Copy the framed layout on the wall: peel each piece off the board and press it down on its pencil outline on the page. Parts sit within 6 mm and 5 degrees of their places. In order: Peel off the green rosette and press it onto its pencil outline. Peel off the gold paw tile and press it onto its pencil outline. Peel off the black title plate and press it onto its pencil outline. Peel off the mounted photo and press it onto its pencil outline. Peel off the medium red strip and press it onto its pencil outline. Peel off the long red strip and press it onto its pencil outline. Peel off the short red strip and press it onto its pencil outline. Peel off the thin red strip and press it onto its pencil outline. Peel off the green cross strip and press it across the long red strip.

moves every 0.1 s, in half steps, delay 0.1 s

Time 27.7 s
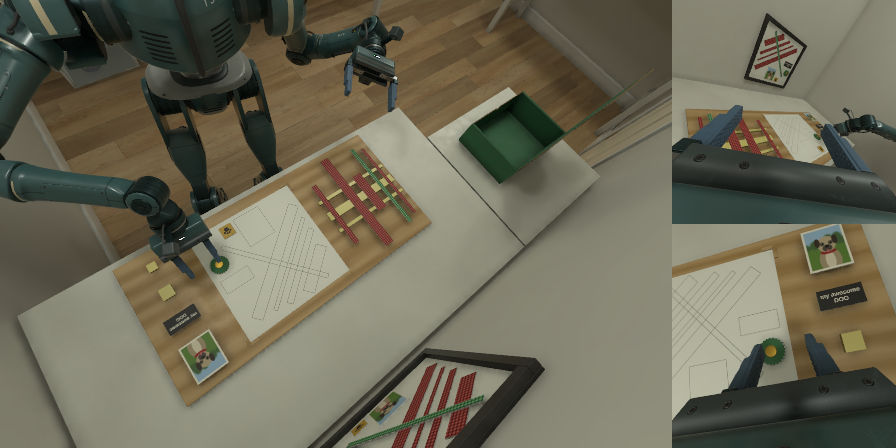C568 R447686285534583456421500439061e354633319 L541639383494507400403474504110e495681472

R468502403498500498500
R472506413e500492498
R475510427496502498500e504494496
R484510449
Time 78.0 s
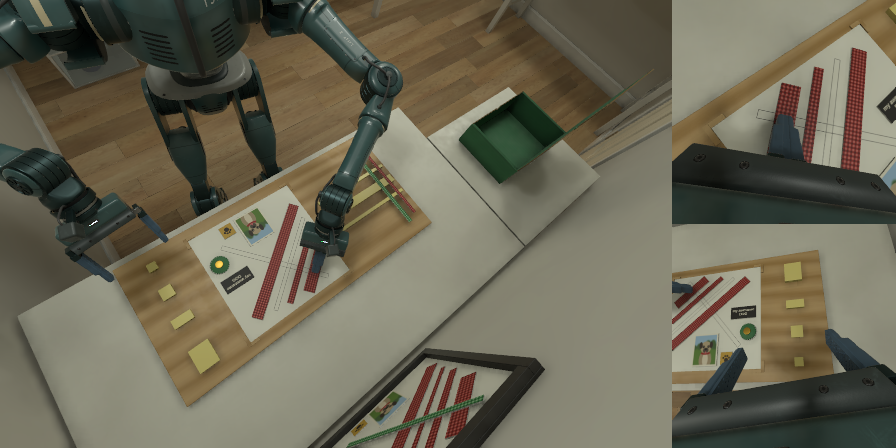C568 R421663287542581459430500429110e327620333 L518695291489582444402501521000e546632390

L530466537500486500500
L551472560500478500500
L565478577500472500500
L570484585500468498500
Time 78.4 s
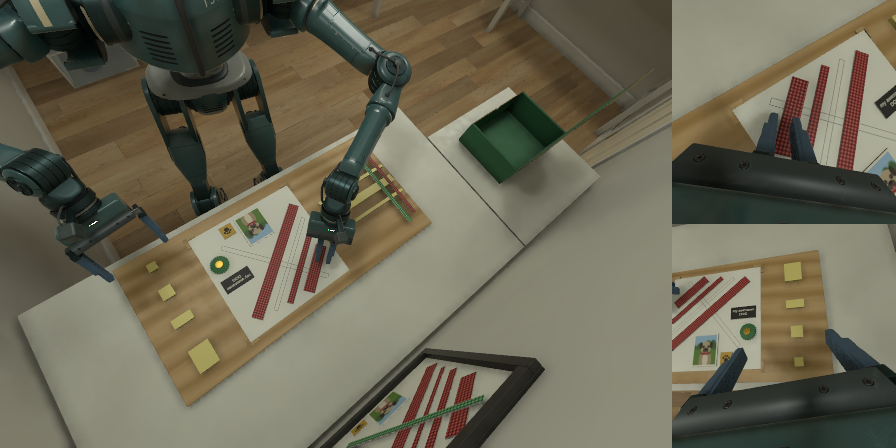C568 R421663287542581459430500429110e327620333 L523689298494582444401500512018e552628397

L572490587500468498500
L570494587502468500500e530486585
L572496589502468500500e524484585
L570496589500468500500e518484585
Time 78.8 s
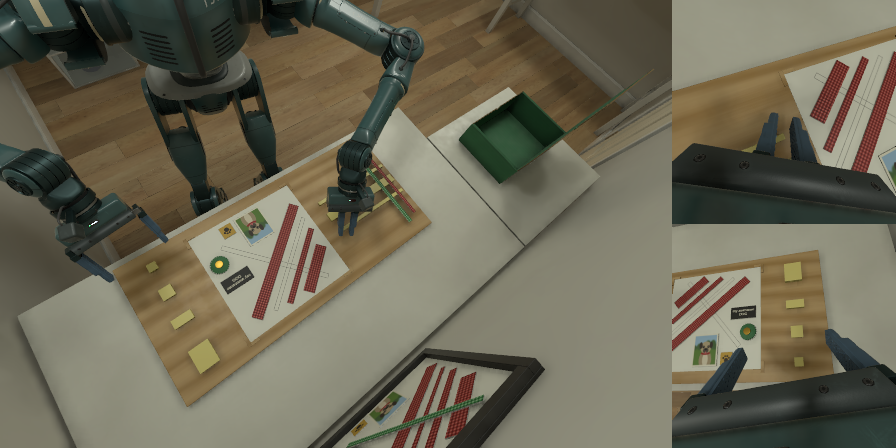C568 R421663286542581459430500429110e327620333 L538686317507582444401501488018e560626416

L572500591500468500500
L572500589502468500500
L570502587502470500500
L570504587500468500500
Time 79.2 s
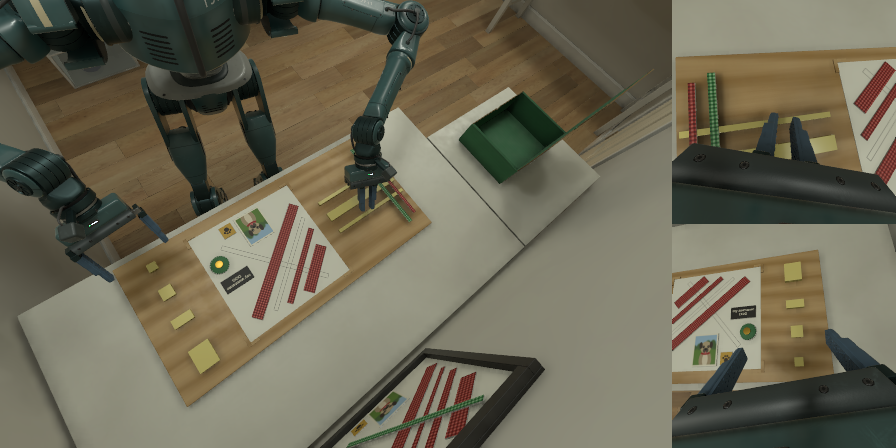C568 R421663287542581459430500429110e327620333 L552686337520582447406500465018e562623435

L570506587500468500500
L563506579502472500500
L553510566502476500500
L538512546500484500500
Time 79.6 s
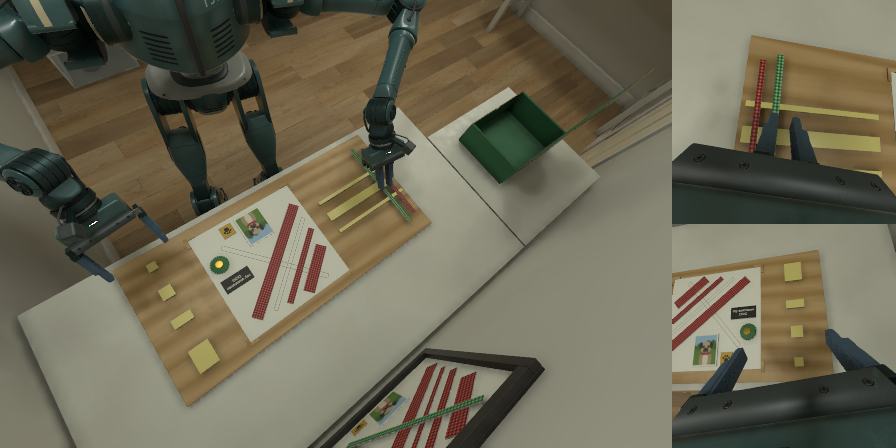C568 R421663287542581459430500429110e327620333 L566686355531583453416500445018e561619451

L523514529500490500500
L511510515
hold
hold
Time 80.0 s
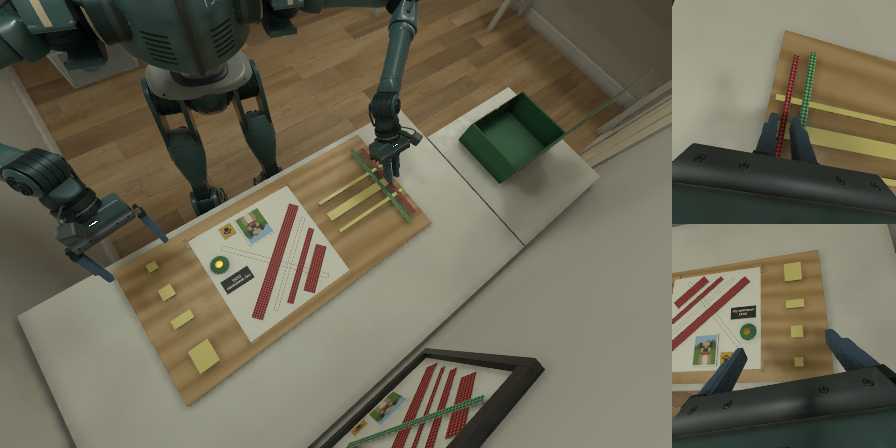C568 R421663287542581459430500429110e327620333 L572689362535583456421500438018e560618456

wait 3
L496512500
L494524498
L496528500
L498520500
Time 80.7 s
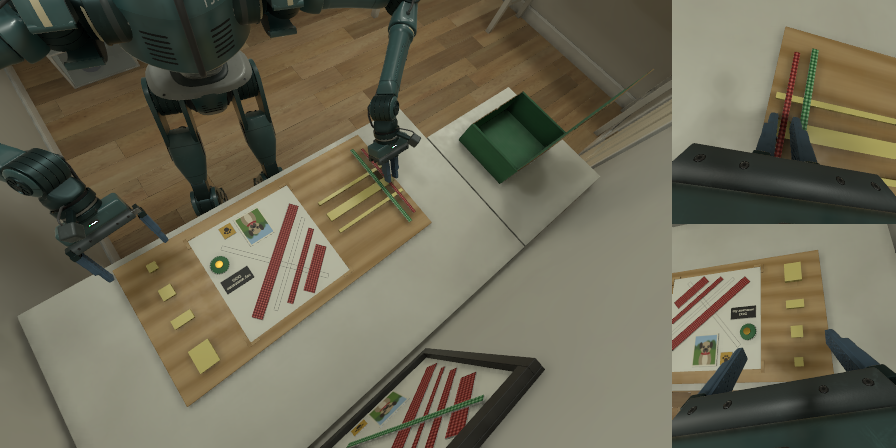C568 R421663287542581459430500429110e327620333 L571691362535583456421500439018e560619455

L500510500
L500504500
hold
L500504500500502500497
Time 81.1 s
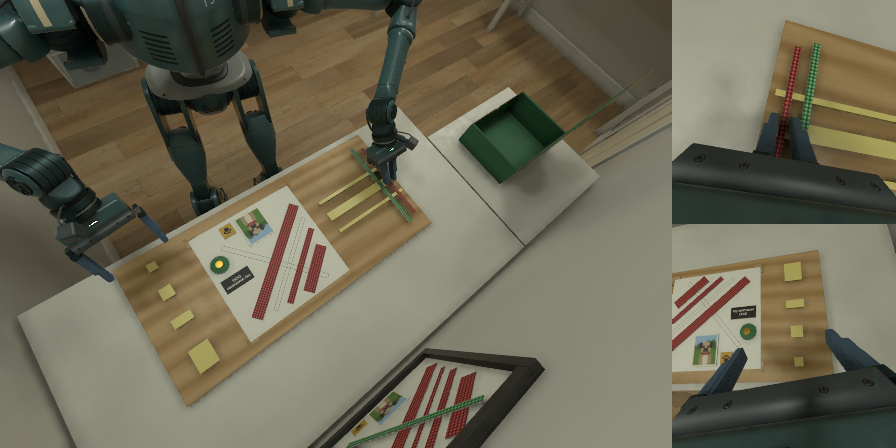C568 R421663287542581459430500429110e327620333 L571693362535582456421500439018e560619455

hold
L500504500500500500497
hold
L500504500502500500497
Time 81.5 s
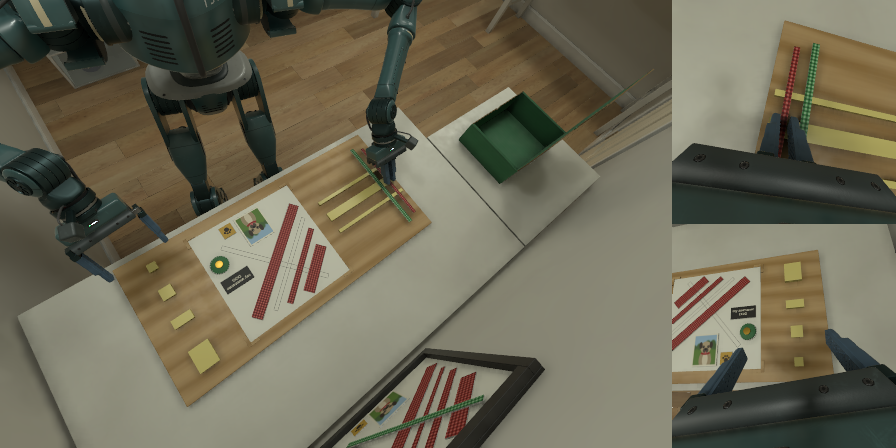C568 R421663287542581459430500429110e327620333 L571693362535582455421500439012e560619455

hold
L500504500500500500497
hold
hold
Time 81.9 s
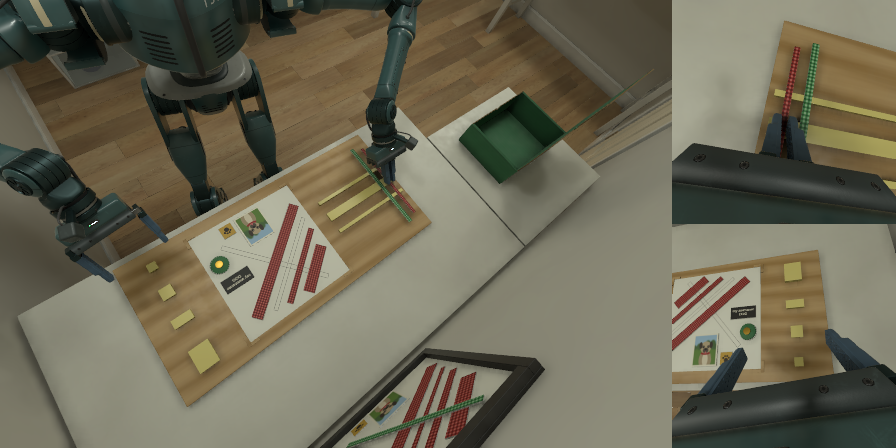C568 R421663287542581459430500429110e327620333 L571693362535582455421501439009e560620455

hold
L500492502
L498480500
L487470485500506500500
L467468469500512500500
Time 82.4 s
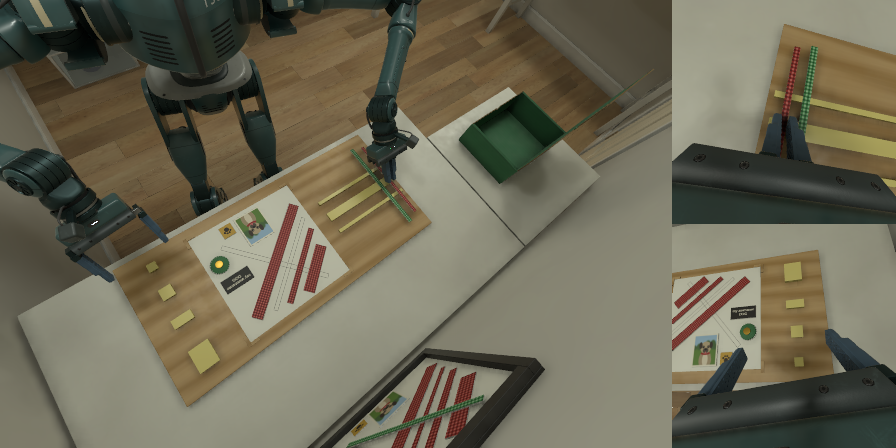C568 R421663287542581459430500429110e327620333 L571691362535582455421501439009e560619455

L444472448500520500500
L427478435502524500500e510510442
L419484426500528500500e509510428
L417488424500528500500e507508424
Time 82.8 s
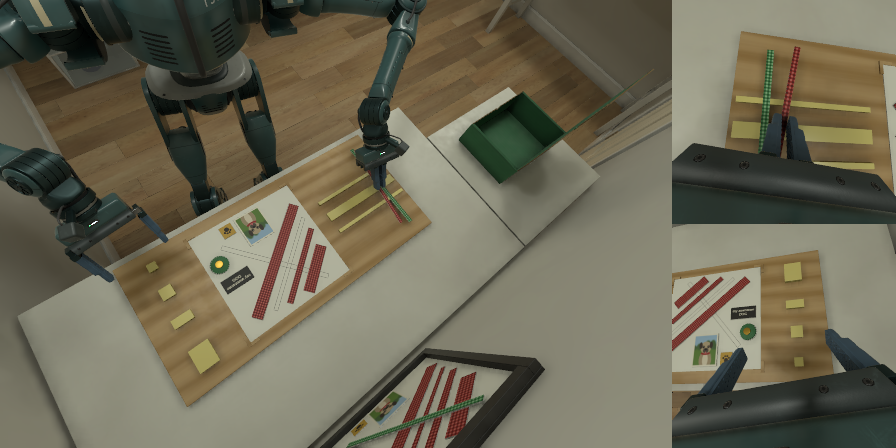C568 R421663287542581458430500429110e327620333 L558685350528583451412501452009e561620448

L417494424500528502500
L417496424500528502500
L417498426500528500500
L417498426500528500500
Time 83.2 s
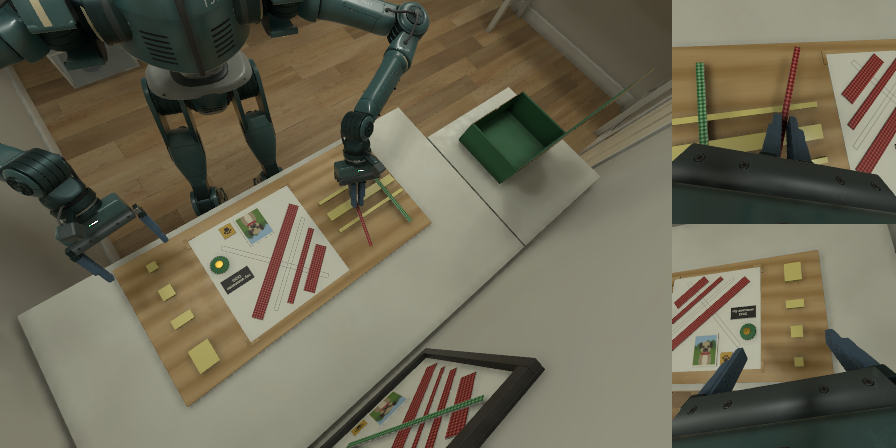C568 R421663287542581459430500429110e327620333 L541684333517583446404500471009e562623431

L419500426498528500500
L417502424498530500500e478506415
L419504428500528500500
L417504426500528502500
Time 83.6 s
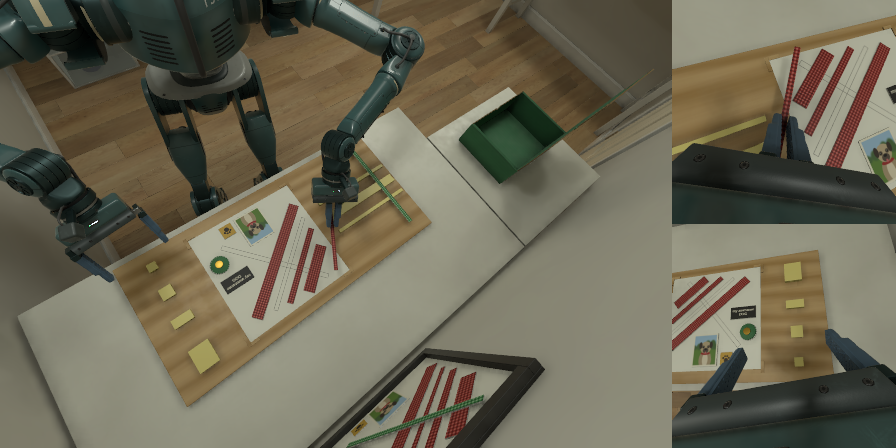C568 R421663287542581458430500429110e327620333 L524685317505583444400501492009e559626413

L417508426500528502500
L421510429500528500500
L427512437498524500500
L440514447498520502500
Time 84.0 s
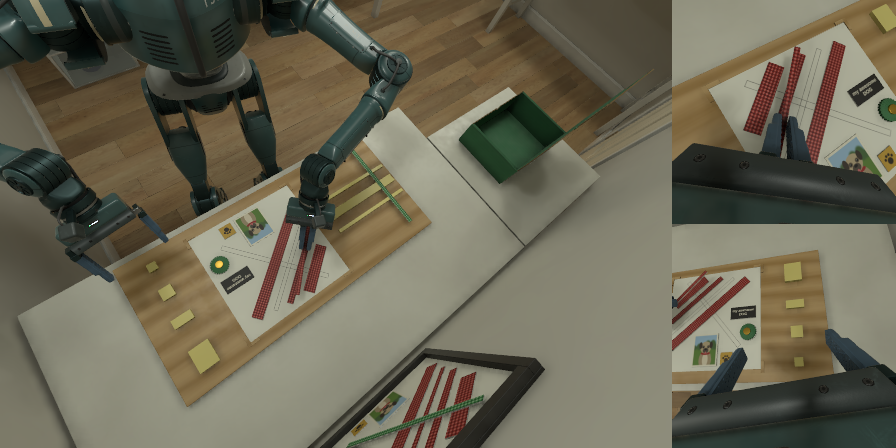C568 R421663286542581459430500429110e327620333 L507686301494583444401501512009e551628396

L458514462500514502500e470504461
L475514477500510500500
L488508489
hold
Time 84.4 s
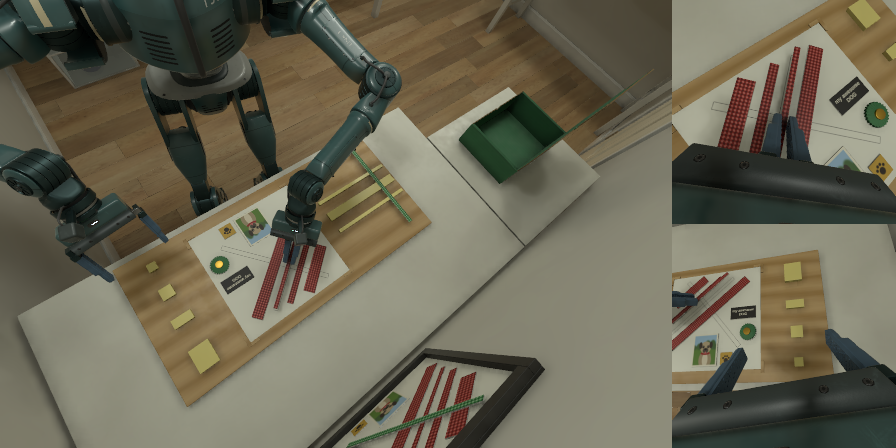C568 R421663286542581459430500429110e327620333 L500690294488583445402501521009e544630387

hold
hold
hold
L502516500
L504530498
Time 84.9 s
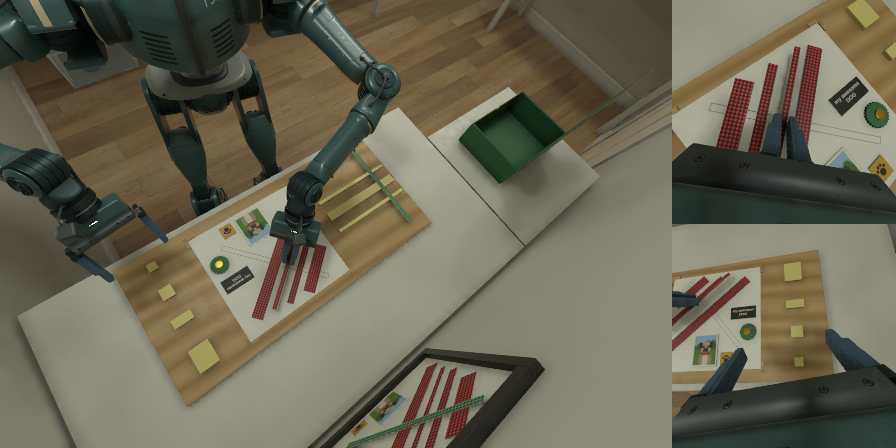C568 R421663287542581459430500429110e327620333 L499690294488583445402500521009e544630387

L504530498
L502522498500498500507
hold
L500504500
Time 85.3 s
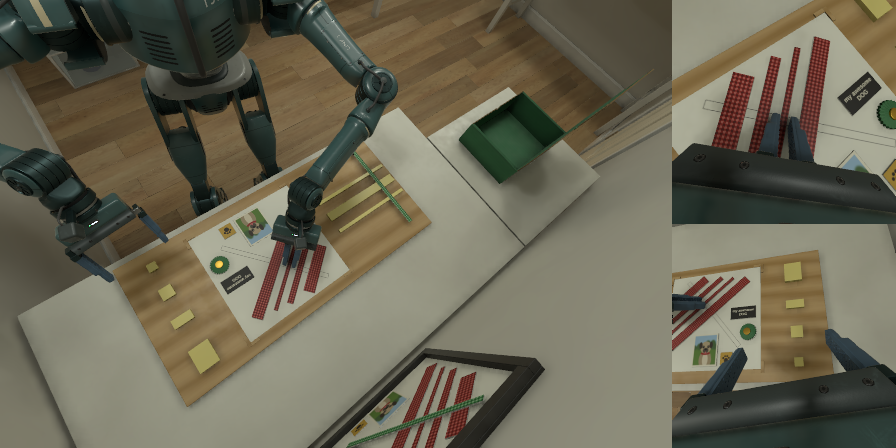C568 R421663287542581459430500429110e327620333 L500695294489583445402500521016e543633386

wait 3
L500492502
L502486502500500500484
L502486502
L500496500
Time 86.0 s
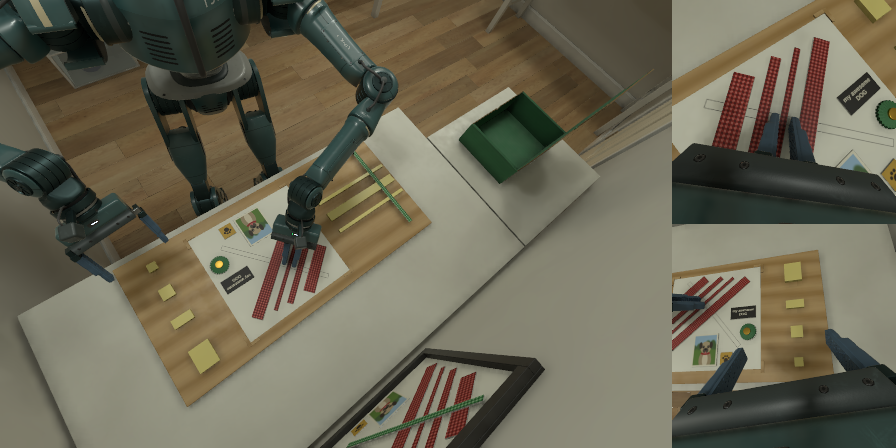C568 R421663287542581459430500429110e327620333 L500694294489583445402501521011e543632387

L500506500
L500512500
L500512500
L500508500
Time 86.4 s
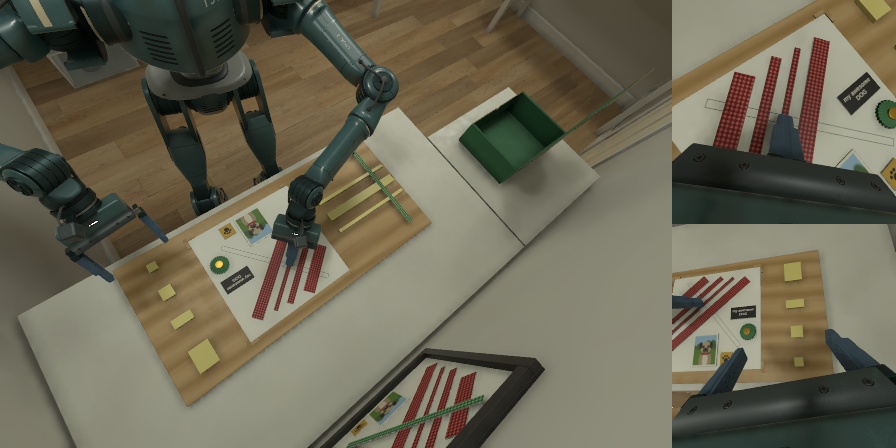C568 R421663287542581459430500429110e327620333 L500695294489583445402501521000e543633387

L500508500
hold
hold
L500496500
L502484502502500500524
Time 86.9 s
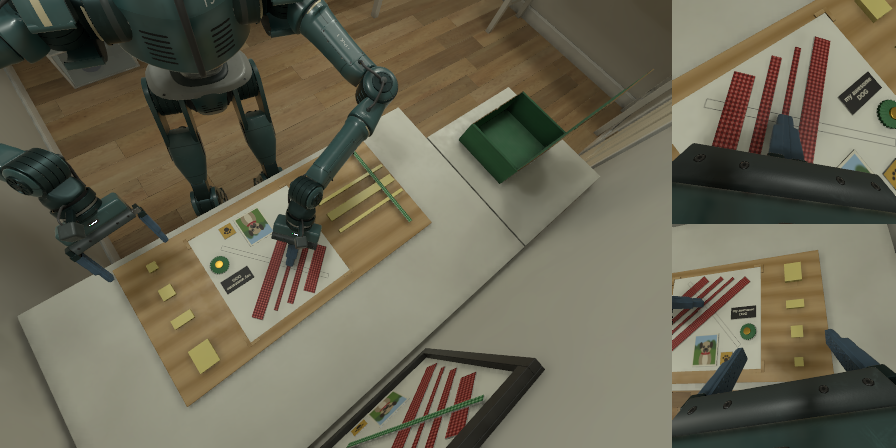C568 R421663287542581458430500429110e327620333 L500695294489582444402501521000e543633387

L517470515500494500500
L537466534500486500500
L560472553500478500500
L575480567500472500500e549480570
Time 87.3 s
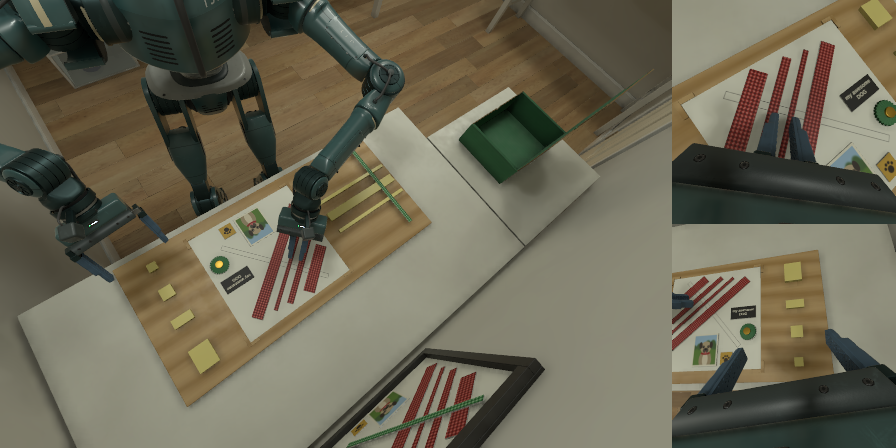C568 R421663287542581459430500429110e327620333 L505689299492583444401500514021e546631390

L585486578500470500500
L585490578500468500500
L585494578502468498500
L585496576502470498500
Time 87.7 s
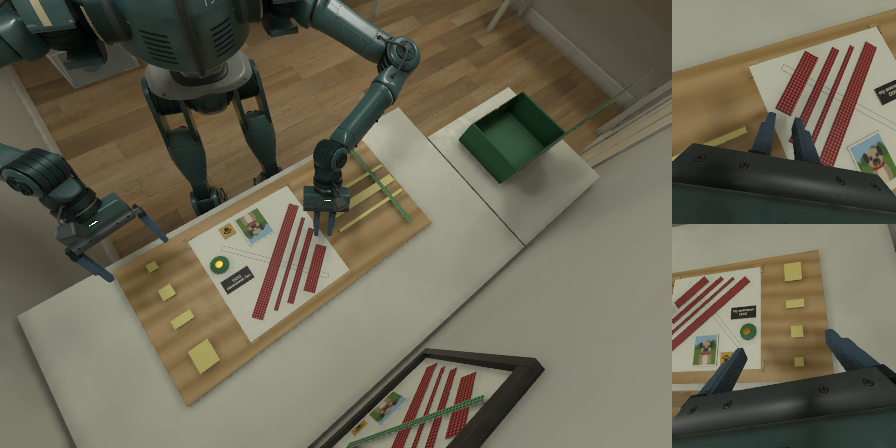C568 R421663287542581459430500429110e327619333 L522686315505582443400500492024e556628407

L585496578500470500500
L585498578500468500500e520480585
L585502578500468500500
L587502578500468500500
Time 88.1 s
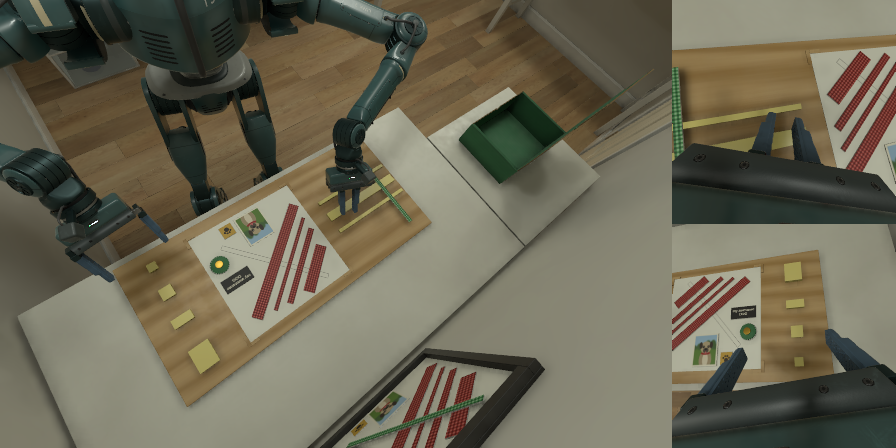C568 R421663287542581459430500429110e327620333 L540685332518582446405500469024e561625425

L587504580502468500500
L583506578502468500500
L575508569500472500500
L564510559500476500500
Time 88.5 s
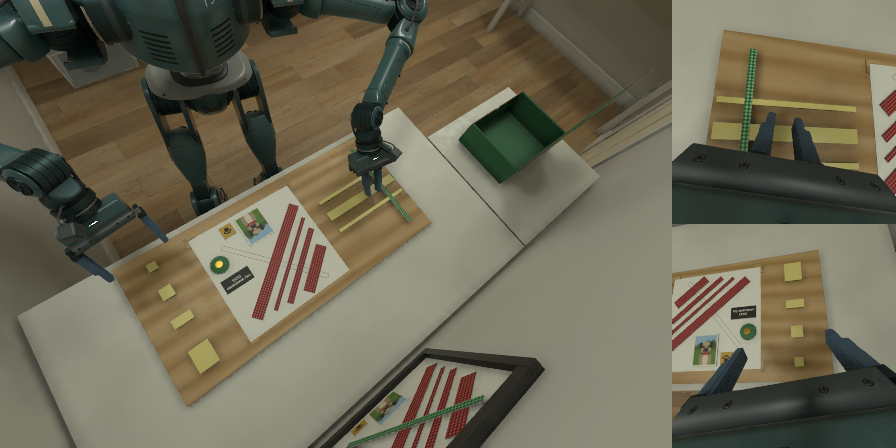C568 R421663287542581459430500429110e327620333 L557686349529583452414500448024e562622442

L546512544502482498500
L529514527502490498500
L513510513500496500500
hold
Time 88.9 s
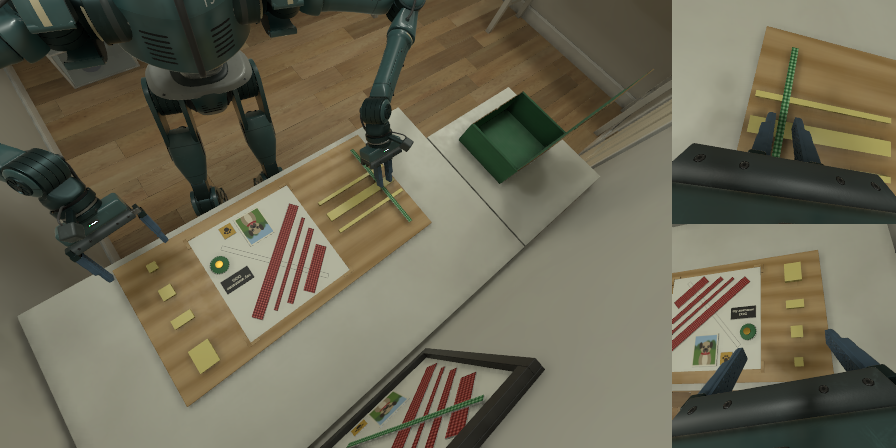C568 R421663286542581459430500429110e327620333 L566689358535583456420501439024e561620451

L500500500
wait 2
L498512500500498500497
L496526500
L496528500
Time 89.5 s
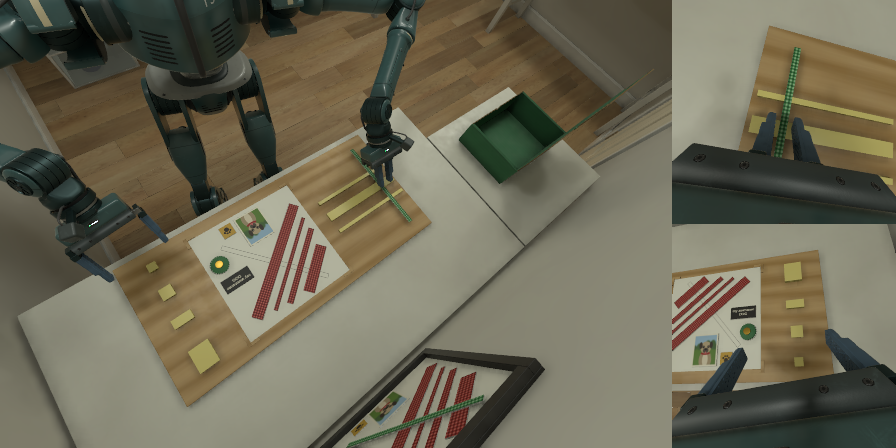C568 R421663287542581459430500429110e327620333 L566690358535583455421500439021e561620451

L498518498
L500510500
L500504500
hold
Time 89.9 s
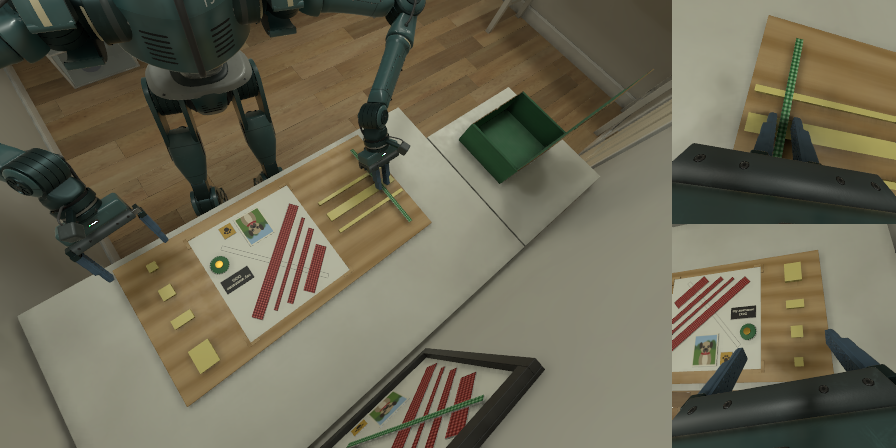C568 R421663287542581459430500429110e327620333 L565693358535582455421500439021e561621450

L500504500500500500497
hold
L500504500502500500497
hold
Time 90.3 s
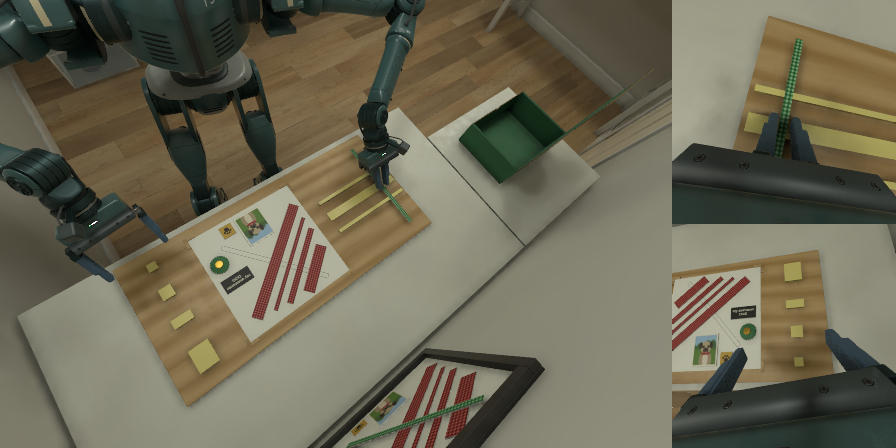C568 R421663287542581459430500429110e327620333 L565693358535582455421500439016e561621450

L500504500500500502497
hold
L502504502500500500497
hold
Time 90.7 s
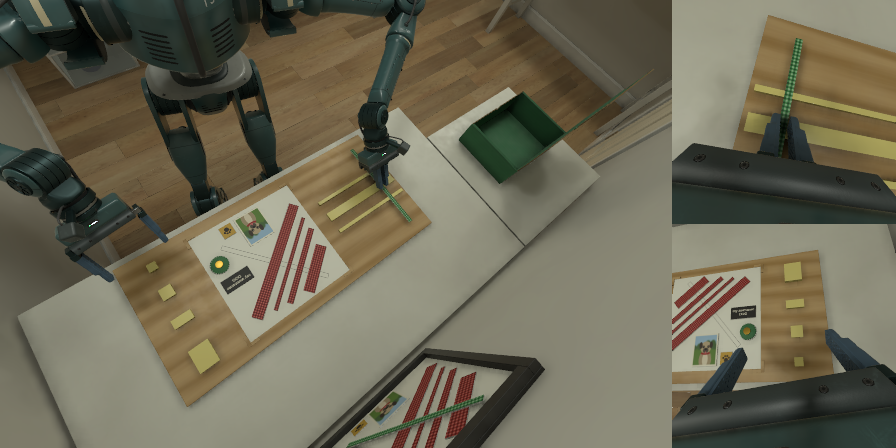C568 R421663287542581459430500429110e327620333 L565693358535582455421500439012e561621450

hold
hold
L500492500
L498480498
L485468487500496500500
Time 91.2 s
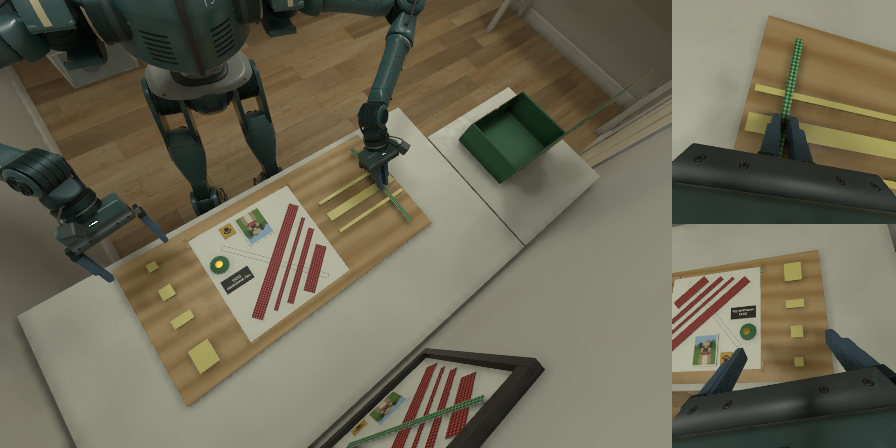C568 R421663287542581459430500429110e327620333 L565693358535582456421500439011e561621450

L467468473500490500500
L444472454500486500500e507508428
L429478439502480500500
L419484432502478500500
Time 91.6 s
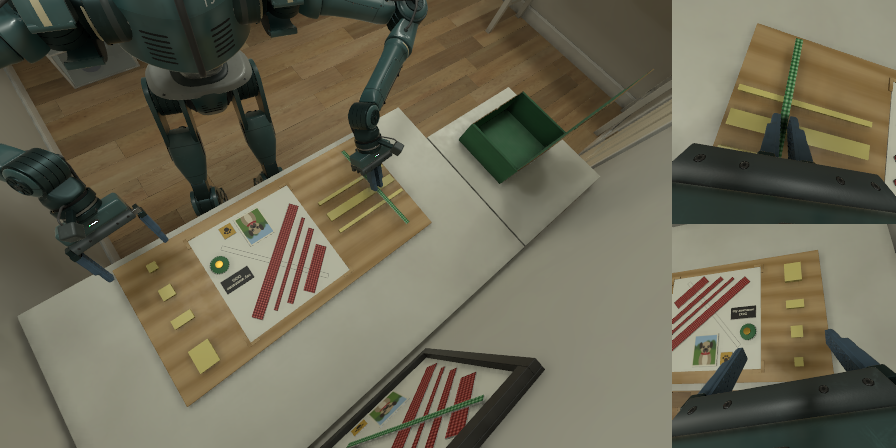C568 R421663287542581458430500429110e327620333 L557686350538582458426500433011e562622443

L415490432500478500500
L415492432500478500500
L417496432500478500500
L417498430500478500500
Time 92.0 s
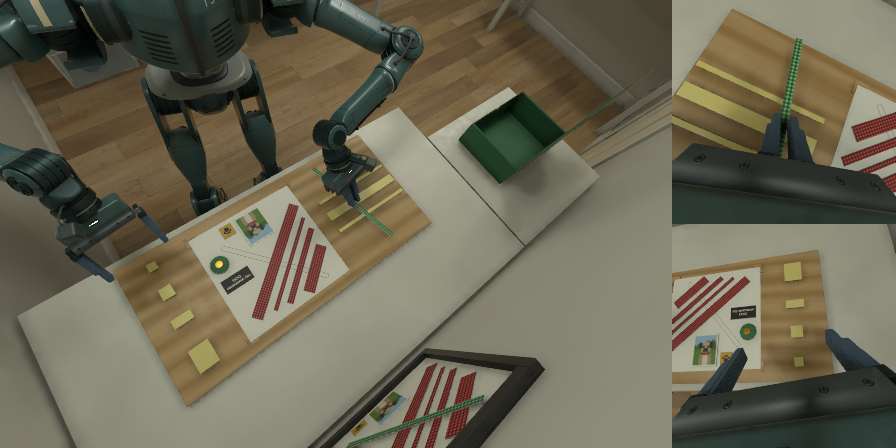C568 R421663287542581458430500429110e327620333 L539684335544583466438501421011e559628417

L417500432500478500500e439518383
L415500432500478500500e431512389
L417500432500478500500
L417504434500478500500
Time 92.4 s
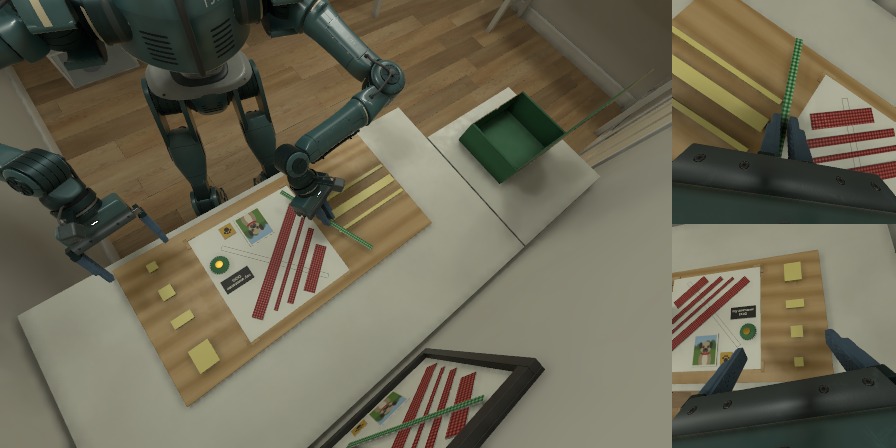C568 R421663287542581459430500429110e327620333 L522684320550583473452501412011e547632392

L413506432500478500500e404498410
L415508432500478500500e397488418
L417508432500480500500e391492429
L424514441500482502500
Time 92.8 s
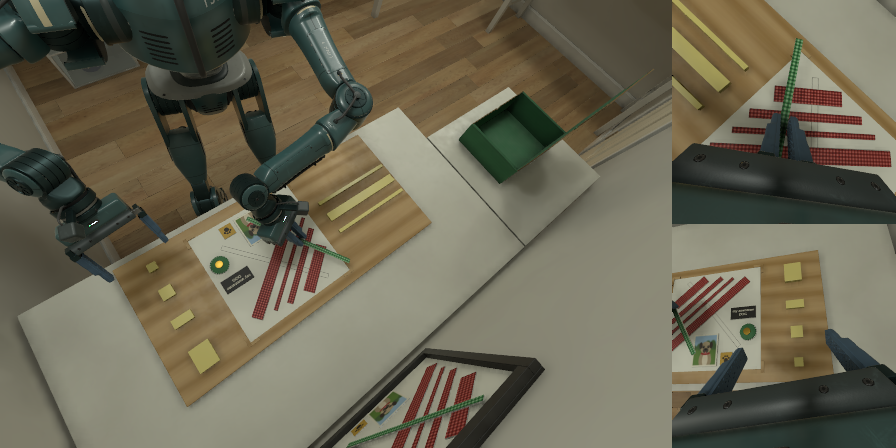C568 R421663286542581458430500429110e327620333 L505685305554582482468501405011e527632372

L436516449500484502500
L456516464500488500500
L473516479500494500500
L488512489
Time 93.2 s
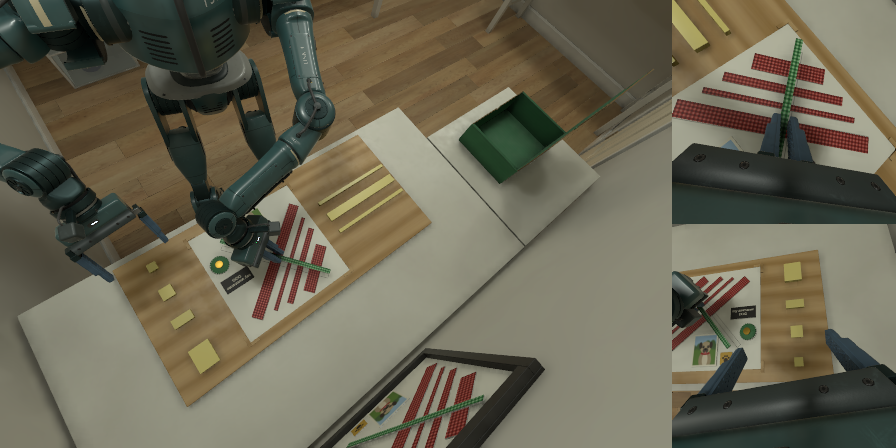C568 R421663286542581459430500429110e327620333 L493688296556582489478501402011e506633363

hold
hold
hold
hold
L504514498
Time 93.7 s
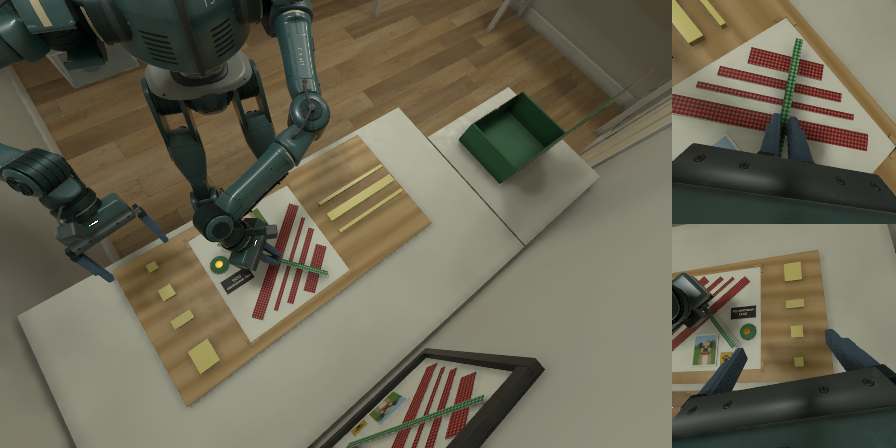C568 R421663287542581459430500429110e327620333 L492689295555583488478501402011e503633362

L506528496
L504528496
L500520498500500500507
L500510500
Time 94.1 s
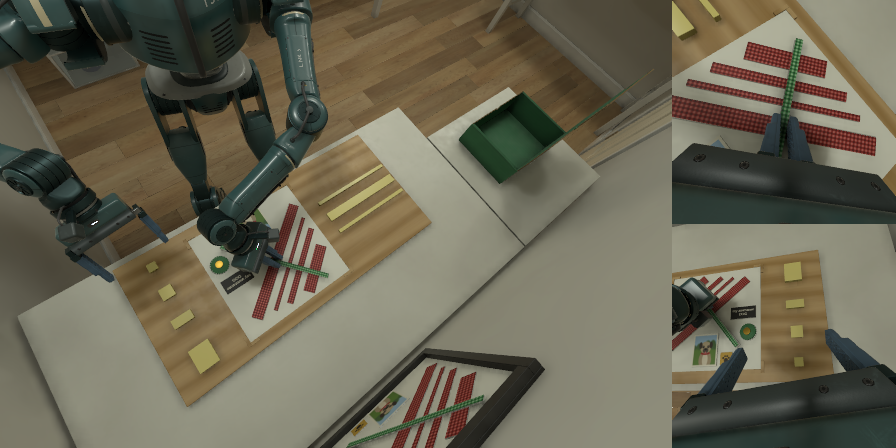C568 R421663286542581459430500429110e327620333 L493694294555582488478501402011e502635362

hold
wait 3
L500494500
L500486500500500500482
hold
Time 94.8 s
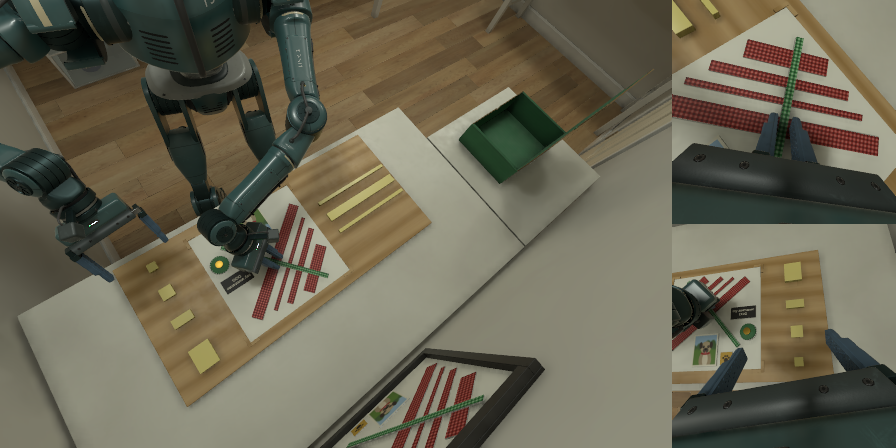C568 R421663287542581459430500429110e327620333 L493694294555582488478501402018e502635362

hold
L500506500
L500512500
L498512500
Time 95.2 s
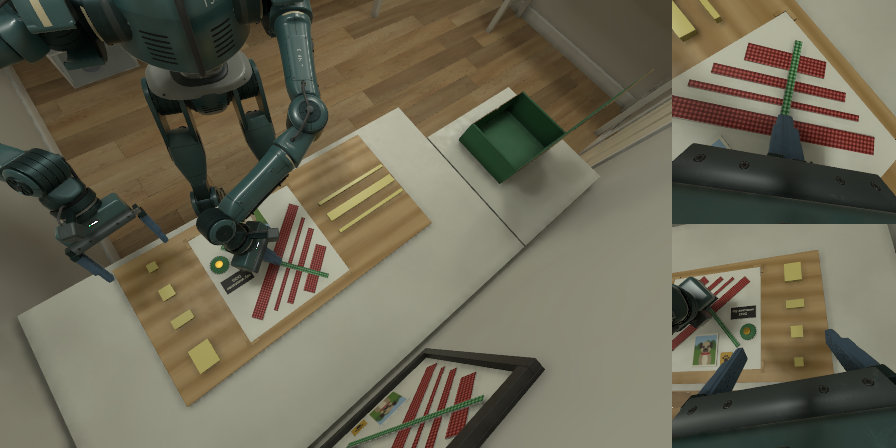C568 R421663287542581459430500429110e327620333 L493693294555582488478501402000e503635362

L498510500
hold
L500508500500500502500
hold
